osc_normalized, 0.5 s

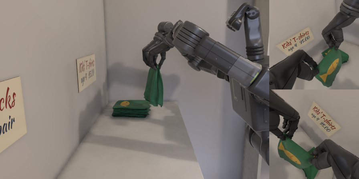R 474 -347 305, -5 6 -100, 93 36 -3, 0, tips 17 36 124, 22 52 126, 2 49 126, -13 47 121, -28 49 109. L 444 -224 308, 5 -26 -97, -98 17 -10, 2, tips 17 -33 125, 21 -52 126, 6 -49 126, -12 -47 121, -27 -49 109. Base. Camera 438 1044 459, 9 -97 -21, -100 -9 -3

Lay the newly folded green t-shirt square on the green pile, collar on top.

[0.023, -0.007, -0.012, 0.002, 0.005, 0.000, 1.00, 0.000, 0.000, 0.000, 0.000, 0.000, 0.000, 0.000, 0.000, 0.000, 0.000, 0.000, 0.000, 0.000, 0.000, 0.000, 0.024, -0.007, -0.011, 0.002, 0.005, 0.000, 0.99, 0.000, 0.000, 0.000, 0.000, 0.000, 0.000, 0.000, 0.000, 0.000, 0.000, 0.000, 0.000, 0.000, 0.000, 0.000, 0.494, -0.112, -0.362]
